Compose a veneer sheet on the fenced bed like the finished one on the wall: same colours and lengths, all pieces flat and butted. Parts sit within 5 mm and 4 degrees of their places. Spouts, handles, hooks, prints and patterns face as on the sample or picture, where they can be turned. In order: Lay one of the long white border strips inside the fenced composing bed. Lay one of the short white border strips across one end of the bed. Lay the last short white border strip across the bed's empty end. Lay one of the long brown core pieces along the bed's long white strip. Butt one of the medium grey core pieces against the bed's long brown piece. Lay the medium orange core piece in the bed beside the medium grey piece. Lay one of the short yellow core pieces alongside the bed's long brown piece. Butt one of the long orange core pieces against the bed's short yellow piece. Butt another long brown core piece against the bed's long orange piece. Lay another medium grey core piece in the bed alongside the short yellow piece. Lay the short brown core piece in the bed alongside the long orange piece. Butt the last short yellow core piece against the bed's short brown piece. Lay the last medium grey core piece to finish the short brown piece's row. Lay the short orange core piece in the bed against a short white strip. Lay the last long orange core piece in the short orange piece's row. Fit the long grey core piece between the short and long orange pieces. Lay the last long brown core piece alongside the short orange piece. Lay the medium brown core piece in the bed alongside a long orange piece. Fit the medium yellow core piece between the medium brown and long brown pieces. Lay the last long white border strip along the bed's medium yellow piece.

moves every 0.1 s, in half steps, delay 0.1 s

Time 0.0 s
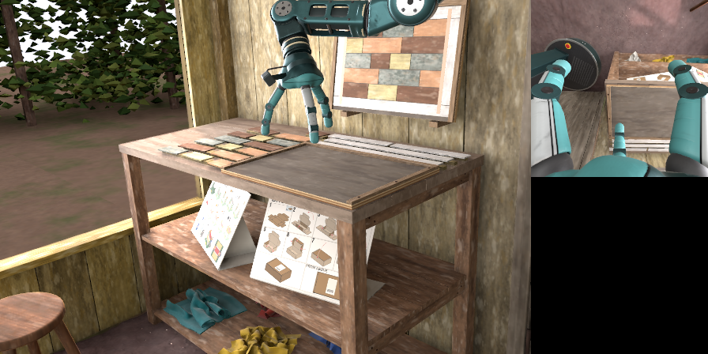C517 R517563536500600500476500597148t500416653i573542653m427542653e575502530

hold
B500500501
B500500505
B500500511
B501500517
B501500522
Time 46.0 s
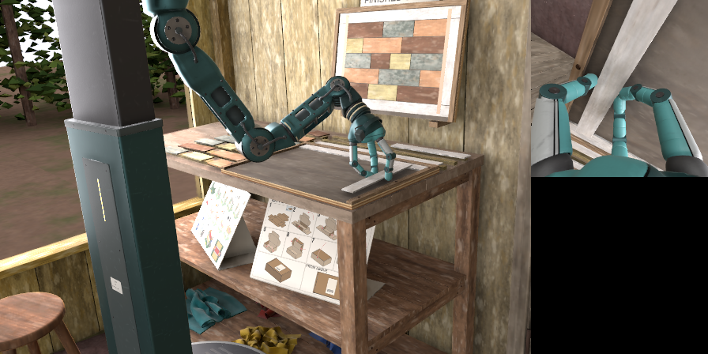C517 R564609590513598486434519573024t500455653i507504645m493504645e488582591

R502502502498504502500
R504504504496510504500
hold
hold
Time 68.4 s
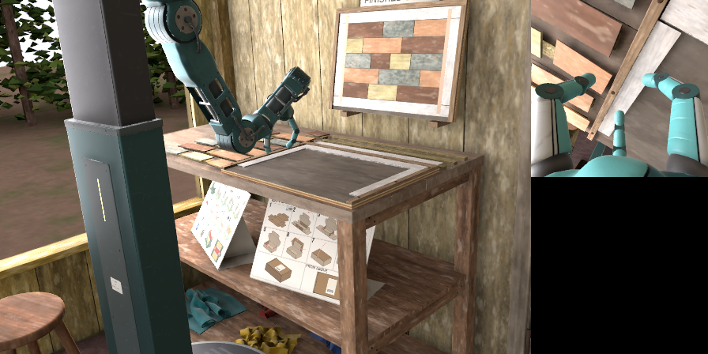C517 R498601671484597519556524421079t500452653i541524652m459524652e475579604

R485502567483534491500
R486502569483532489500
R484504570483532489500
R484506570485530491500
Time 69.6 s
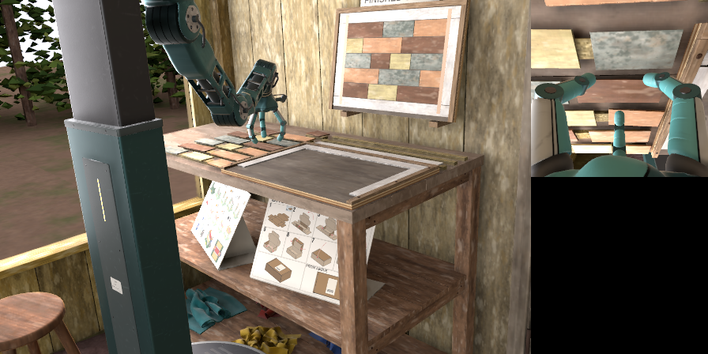C517 R491604704500600500519500402080t500452653i542524652m459524652e469566629

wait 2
R500514498
R500528498
R500532498
R500524502
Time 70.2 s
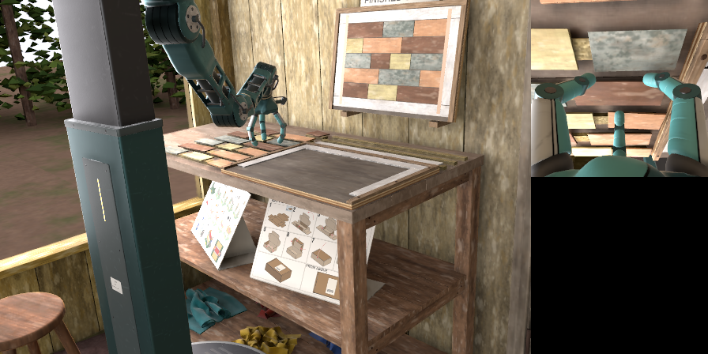C517 R491607704500600500519500402080t500452653i542524652m459524652e469567628

R500514500
hold
hold
hold
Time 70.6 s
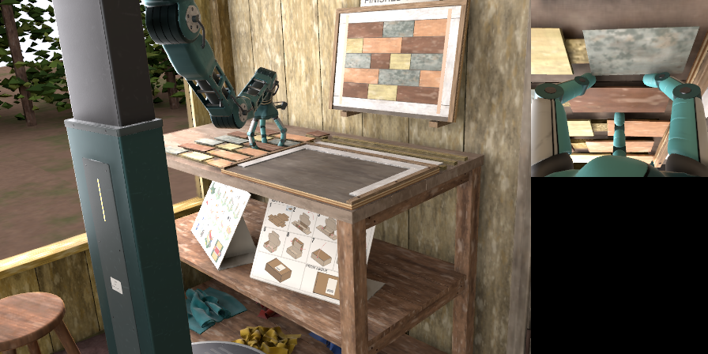C517 R491610704500600500519500402080t500452653i542524652m459524652e469567628

Rt500506500i495497500m505497500
Rt500511500i490494500m509495500
Rt500503500i496498500m504498500
Rt500503499i495497499m505497499
R500494500t500504499i495497499m509495499
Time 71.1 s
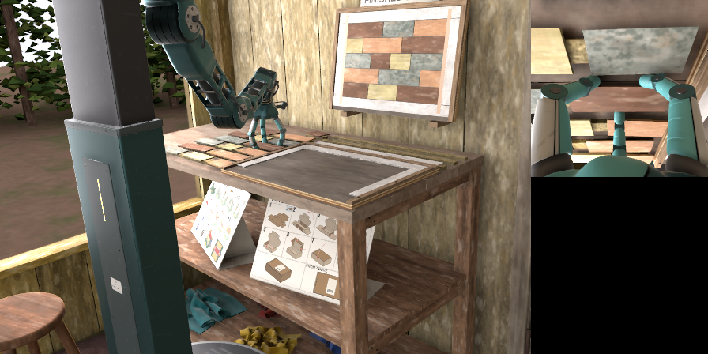C517 R491610704500600500519500402070t500458653i537521653m462522653e469567628

R500484500m508495499
R507472491
R522462476
R539464457
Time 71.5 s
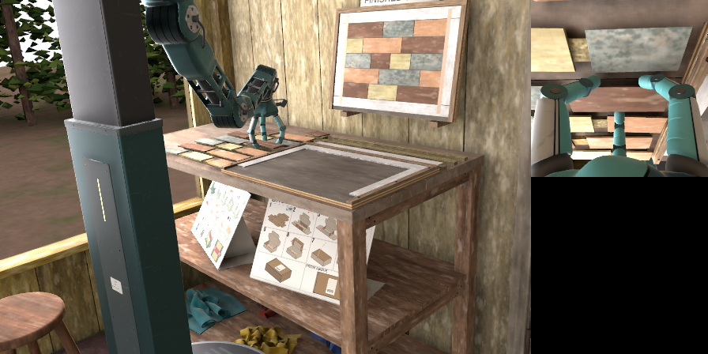C517 R491607704500600500519500402068t500459652i536521652m462522653e469567628

R557476439
R566490426
R572496422500498500500
R572498420
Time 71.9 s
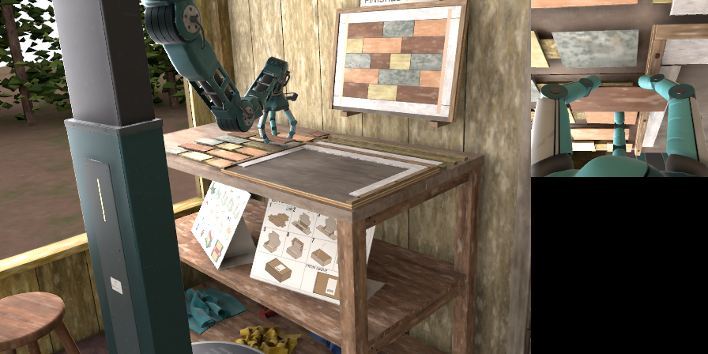C517 R502602692500600500519500402067t500459652i535520652m462522653e474570622

R572498420498498500500
R570500422
R570500422i495499499
R566506426i495499499
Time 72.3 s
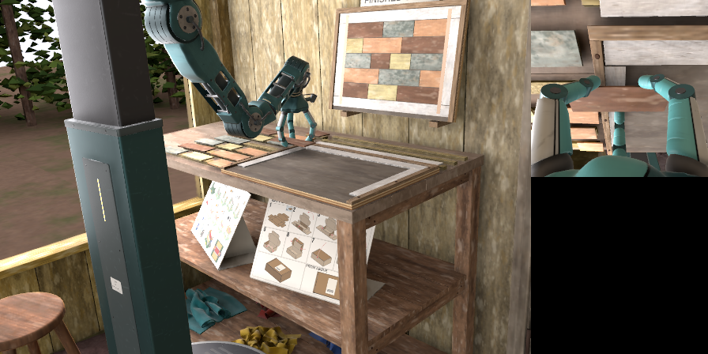C517 R517602675500600500521500402067t500459652i535520652m462522653e480572614

R559514435i495499499
R544522452i496499499
R528524470i496500499m507495498
R513520485i496497499
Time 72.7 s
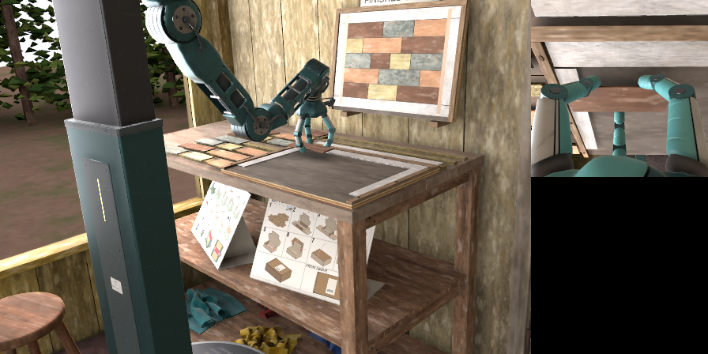C517 R530604662500600500521500402067t500459652i535520652m462522653e485572607

R505516494
hold
R500504500
hold
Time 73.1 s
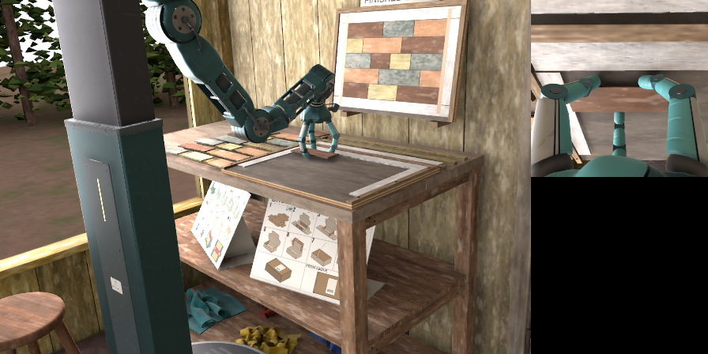C517 R531608660500600500521500402067t500459652i535520652m462522652e486573606

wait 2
Rt500502500i498499500m504498500
Rt500499500i499500500m501500500
Ri501501500m499500500
Rt500498500i502501500m499501500
Rt500498500i502501500m498501500
Rt500497500i503501500m498501500
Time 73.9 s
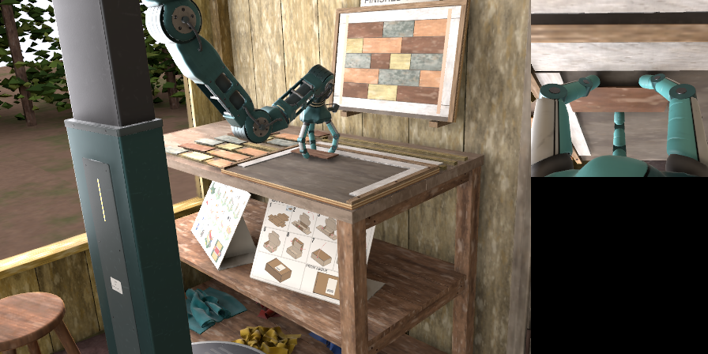C517 R531608660500600500521500402070t500458652i536521652m461523653e485573606

Rm498501500
hold
hold
hold
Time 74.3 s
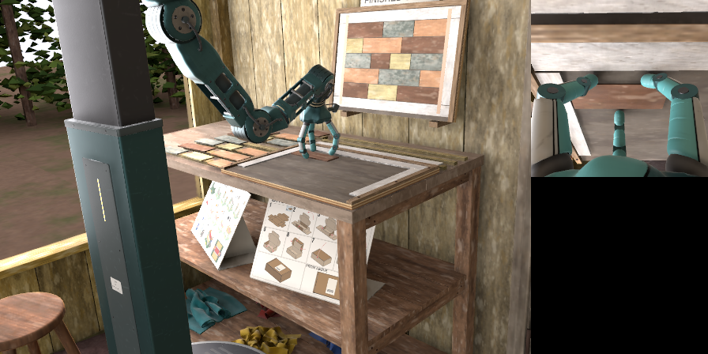C517 R531608660500600500521500402075t500455652i539522652m459524653e485573605

R500498498506498496500
R502494496513498487500
R508494499513500485500t500499500
R513496509
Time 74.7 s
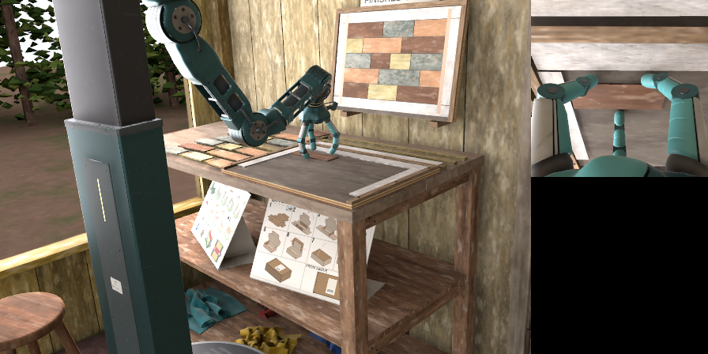C517 R532607659505600505522504402076t500455652i539522652m458524652e484575604

R518500519
R520502522m501499500
R516500519
R507500509m502499500
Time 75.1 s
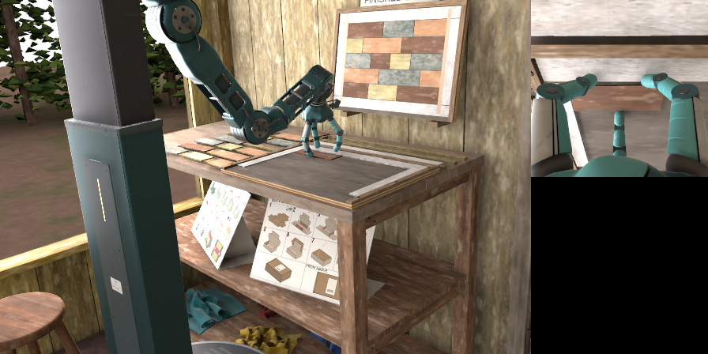C517 R535607663507600507521505402076t500454652i539522652m458524652e485574605

hold
hold
R494492504t500498500i503502500m499501500
R487484513
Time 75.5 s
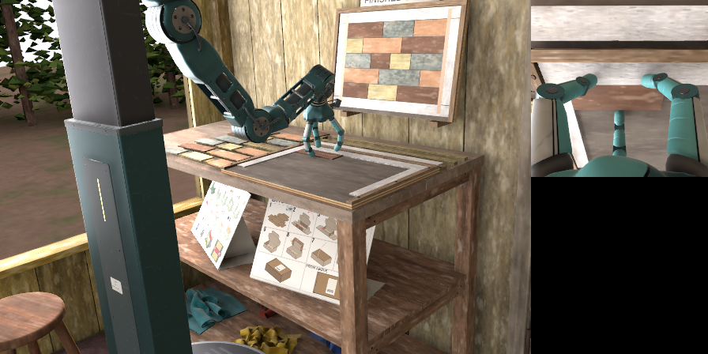C517 R536607664508599507521505402076t500454652i539522652m459523653e486573606

R473478538t500498500
R463478561498500502500
R454486580496500504500
R451496590496500504500
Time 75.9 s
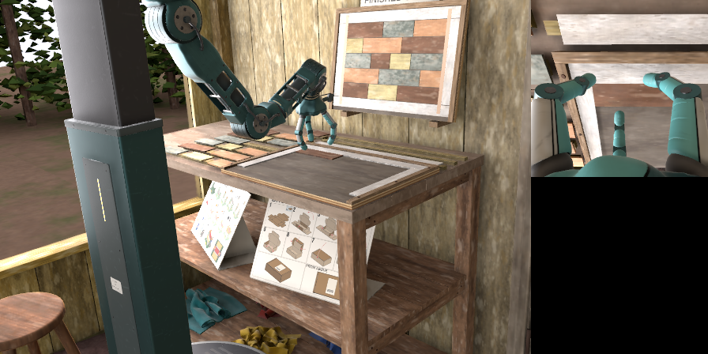C517 R530602673507600506521504402080t500452652i542524652m458524652e485571610

R449502592495500506500
R449502594495498506500
R451502592496498506500
R451504590496500504500
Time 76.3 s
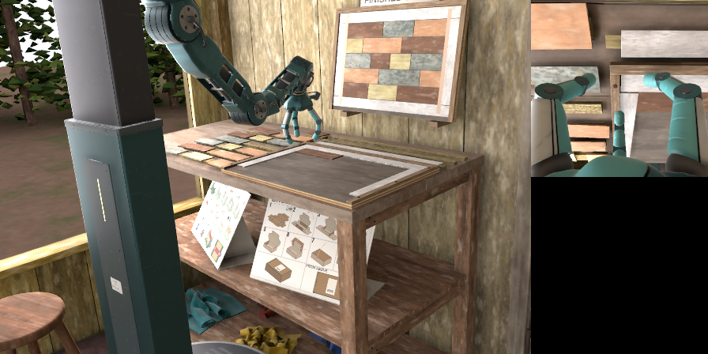C517 R519603693502600501522501402080t500452652i542524652m458524652e483565623

R454506582
R461508569500500502500
R472506548
R482500530
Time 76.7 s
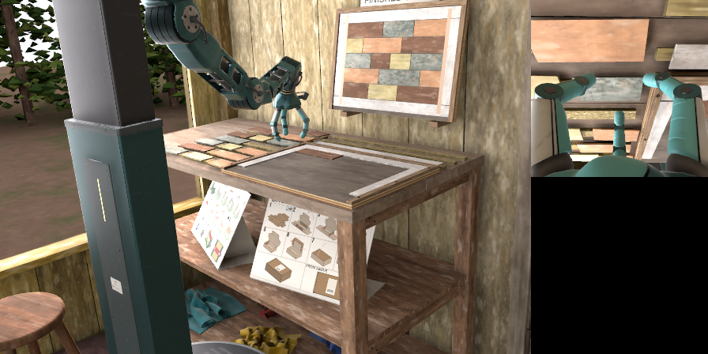C517 R509604709500600499522499402080t500452652i542524652m458524652e481556634

R493500515
hold
hold
R500498500
hold
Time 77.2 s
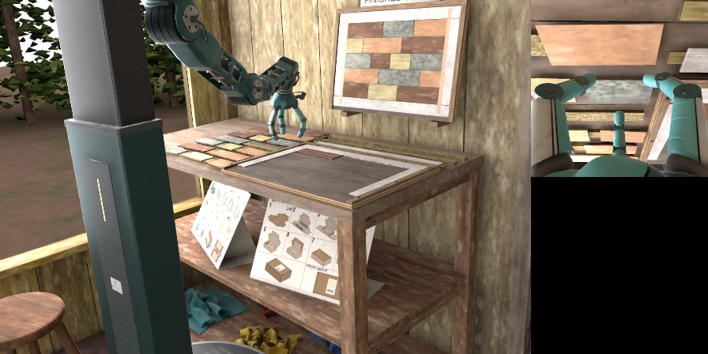C517 R508604712500600500522500402080t500452652i542524652m458524652e480553637

hold
R498514498
R498528496
R498532498
R498526500
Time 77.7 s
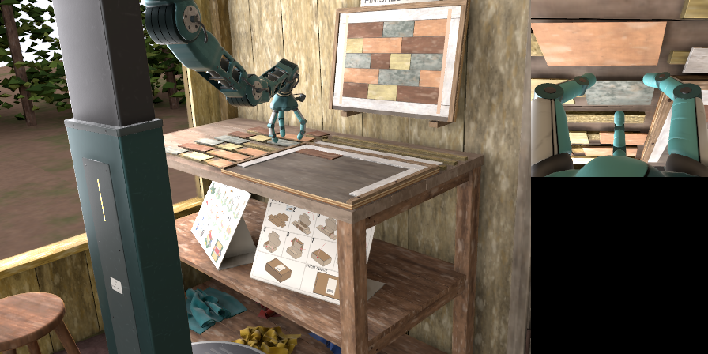C517 R508607711500600500522500402080t500452652i542524652m458524652e480554637

R498514500
hold
hold
Rt500503500i498499500m502499500
Rt500508500i493496500m507496500
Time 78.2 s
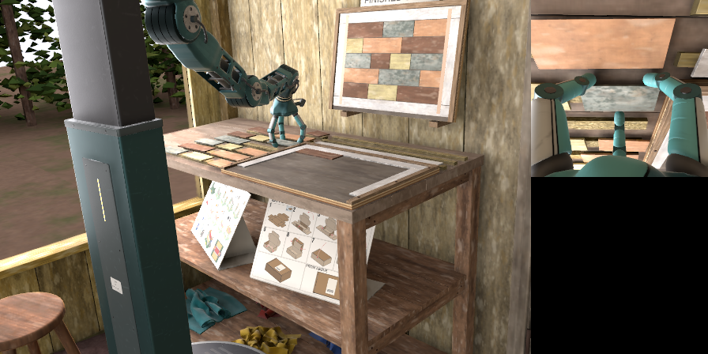C517 R507610711500600500522500402080t500452652i542524652m458524652e480554636

Rt500501500i498499500m502499500
Rt500504499i494497499m506497499
Rt500503499m505497499
R502488498i495497500m506497499
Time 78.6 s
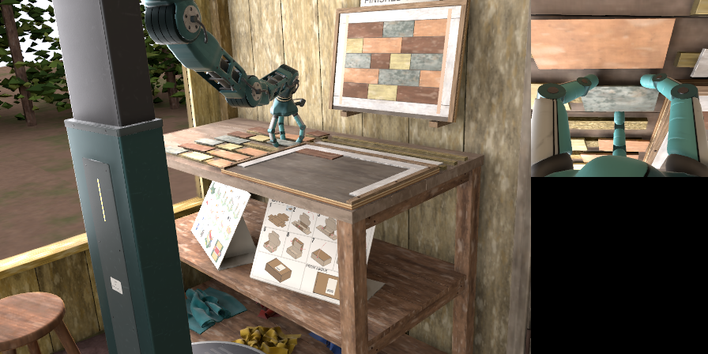C517 R507610711500600500522500402071t500457652i537522652m462522652e480554636

R504476494t500503500
R514466477t500503500i496498500
R526462456
R543472432
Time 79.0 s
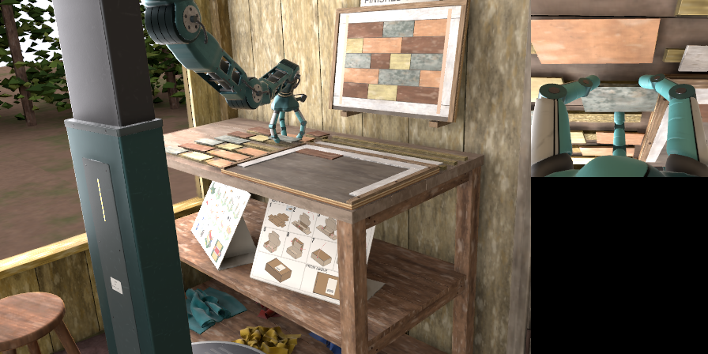C517 R509605708500600500522500402069t500458652i536521652m462522652e480556635

R551486414
R558496403
R558498401
R560498401
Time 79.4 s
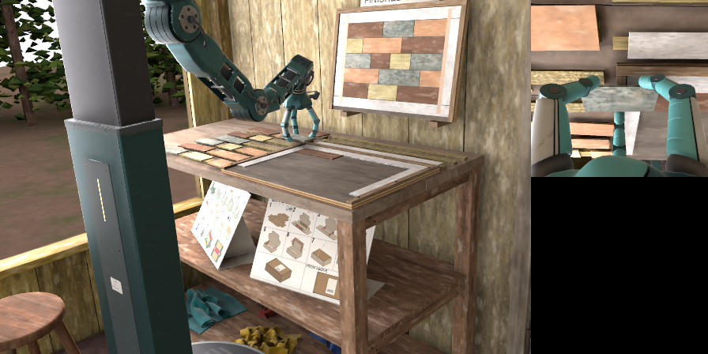C517 R521602690500600501522501402068t500458652i536521652m462522652e484563625

R558498403
R558500403498502500500
R558500403
R560498403
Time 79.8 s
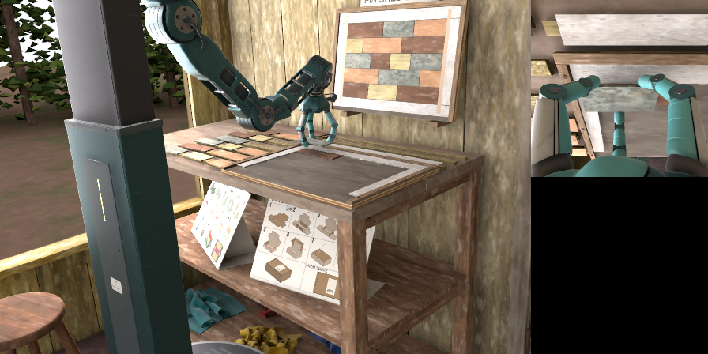C517 R533602669500600500521500402068t500458652i536521652m462522652e489567613

R560500401
R558500403
R556500405
R551508414
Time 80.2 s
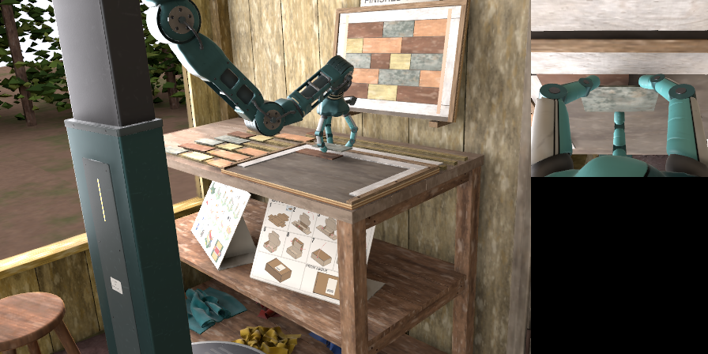C517 R546602649500600500521500402068t500458652i536521652m462522652e494568603

R544518426
R532524447
R519524468
R509518485
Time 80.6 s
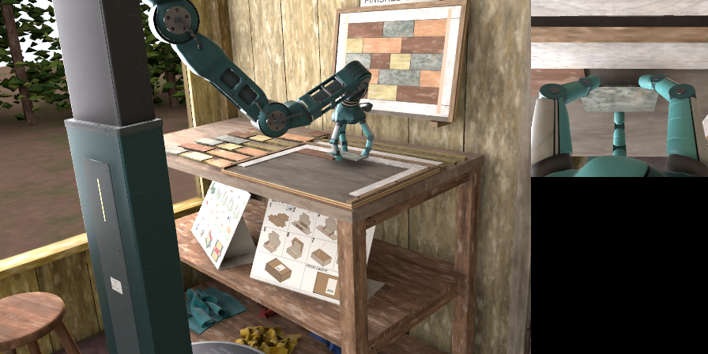C517 R554605635500600500521500402068t500458652i536521652m462522652e499567596

R502512496
R500508500
R500504500
hold
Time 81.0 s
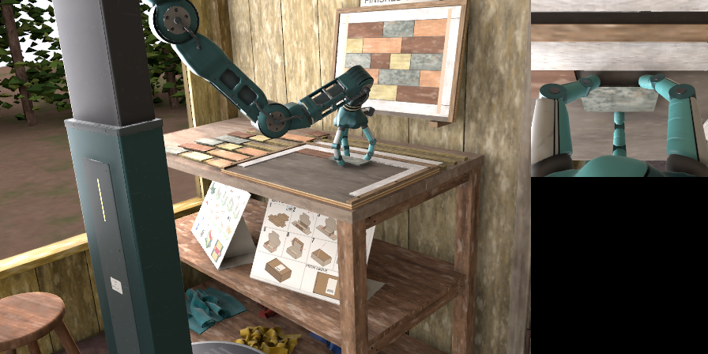C517 R555608634500600500521500402068t500458652i536521652m462522652e499568595

hold
Rt500502500
Rt500499500i500500499m502499500
Rt500496500i503502500m499501500
Rt500496500i504502500m498501500
Rt500496500i504502500
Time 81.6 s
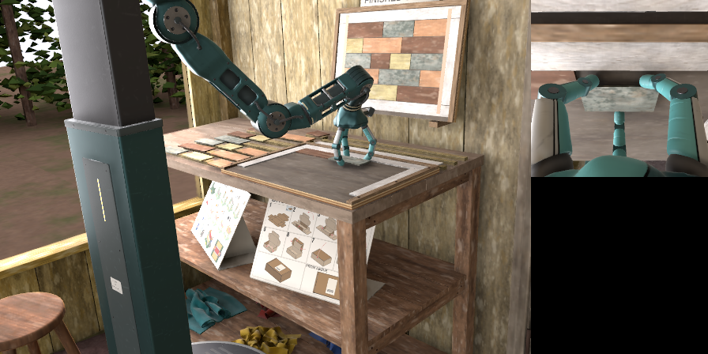C517 R555608633500600500521500402072t500456652i537522652m461522652e499568595

Ri502501500
Rt500499500
hold
R500498498504500496500
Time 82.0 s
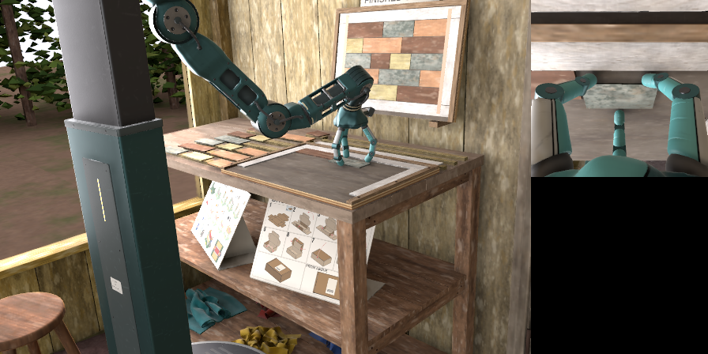C517 R555608634500600500521500402076t500453652i540523652m460523652e499568595

R502494496511500487500
R506492502513500485500
R513496511
R518500521
